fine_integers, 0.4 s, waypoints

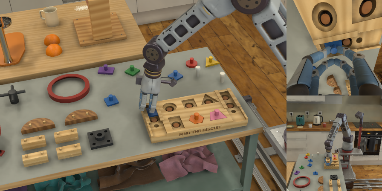R 779 -308 58, 17 -4 -98, 23 97 0, 9, tips 18 -13 146, 18 12 146, -18 5 144, -18 -6 144. Base. Camera 1068 931 1126, -17 -76 -62, -97 26 -5
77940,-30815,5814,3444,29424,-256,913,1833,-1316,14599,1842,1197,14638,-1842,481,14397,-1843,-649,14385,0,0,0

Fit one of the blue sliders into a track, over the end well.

77886,-31956,5790,3461,29419,-296,0,1833,-35,14016,1842,-614,13834,-1842,-652,13834,-1842,426,13900,-1,-2,1
